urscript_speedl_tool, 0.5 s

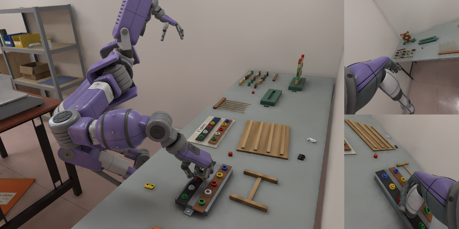R 50 518 613, 0 100 0, 99 0 -12, 0, tips 15 40 105, 20 50 106, 7 44 64, -10 43 57. L -15 233 1539, 0 100 0, -99 0 -13, 96, tips 15 12 123, 21 -106 124, 4 -106 125, -13 -107 122. Camera 541, -3 43 90, 100 6 0

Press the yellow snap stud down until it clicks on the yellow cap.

speedl(in_tool([-0.002, -0.002, -0.023, 0.00, 0.00, 0.00]), a=5) # right
rq_move(255) # right
set_thumb([0.000, 0.000, 0.000]) # right
set_index([0.000, 0.000, 0.000]) # right
set_middle([0.000, 0.000, 0.000]) # right
set_ring([0.000, 0.002, -0.002]) # right
speedl(in_tool([0.001, 0.000, 0.000, 0.00, 0.00, 0.00]), a=5) # left
rq_move(0) # left
set_thumb([0.000, 0.000, 0.000]) # left
set_index([0.000, 0.000, 0.000]) # left
set_middle([0.000, 0.000, 0.000]) # left
set_ring([0.000, 0.000, 0.000]) # left
